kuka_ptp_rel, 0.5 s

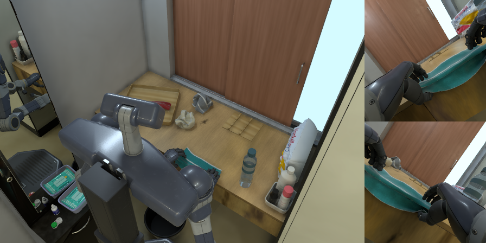R joints -70 -18 22 80 -102 -38 124, 446 -56 805, 67 15 -73, 73 8 68, 36, tips 15 22 124, 21 73 125, 4 74 125, -13 71 122, -28 73 110. L joints -49 -24 21 87 63 19 -44, 445 130 806, 61 -16 -77, -78 8 -63, 39, tips 15 -20 124, 21 -74 125, 4 -74 125, -13 -74 122, -27 -77 109. Torso joints 652. Base. Camera -410 -548 2235, 55 43 -72, 60 -80 -1

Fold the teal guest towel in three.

R: PTP_REL {A1 1.21, A2 0.28, A3 -0.15, A4 0.91, A5 3.76, A6 2.04, A7 -3.92}
R: GRIP(35.2)
R: SET_thumb({thumb_x -0.1, thumb_y -2.8, thumb_z 0.4})
R: SET_index({index_x 0.0, index_y -0.9, index_z 0.0})
R: SET_middle({middle_x 0.0, middle_y -1.6, middle_z -0.3})
R: SET_ring({ring_x 0.0, ring_y 3.6, ring_z 0.0})
R: SET_little({little_x -0.1, little_y 3.6, little_z 0.0})
L: PTP_REL {A1 13.24, A2 2.07, A3 -5.92, A4 1.07, A5 -6.13, A6 -7.38, A7 1.06}
L: GRIP(38.8)
